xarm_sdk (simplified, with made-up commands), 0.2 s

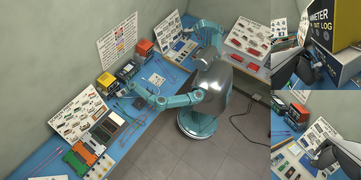R 469 -309 221, 0 4 -100, 100 -7 0, 11, tips 15 28 124, 15 65 125, 6 44 75. L 776 463 26, 53 -11 -84, -25 -97 -4, 5, tips 18 -33 106, 19 -59 108, 6 -46 63. Base. Camera 187 1122 1474, 27 -46 -85, -86 -50 -1
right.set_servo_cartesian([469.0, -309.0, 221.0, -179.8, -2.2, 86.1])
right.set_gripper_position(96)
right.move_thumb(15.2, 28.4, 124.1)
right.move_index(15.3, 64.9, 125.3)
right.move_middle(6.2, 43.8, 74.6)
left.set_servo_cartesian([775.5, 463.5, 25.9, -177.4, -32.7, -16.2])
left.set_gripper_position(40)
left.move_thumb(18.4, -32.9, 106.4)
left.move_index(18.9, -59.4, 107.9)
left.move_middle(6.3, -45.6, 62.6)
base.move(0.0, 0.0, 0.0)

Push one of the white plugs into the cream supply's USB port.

right.set_servo_cartesian([469.3, -309.1, 220.6, -179.8, -2.2, 86.1])
right.set_gripper_position(101)
right.move_thumb(14.8, 27.7, 124.2)
right.move_index(14.4, 65.1, 125.6)
right.move_middle(6.2, 43.7, 74.6)
left.set_servo_cartesian([782.7, 459.4, 25.9, -177.4, -32.8, -16.5])
left.set_gripper_position(0)
left.move_thumb(19.8, -51.3, 95.9)
left.move_index(22.1, -41.0, 95.4)
left.move_middle(6.3, -45.6, 62.7)
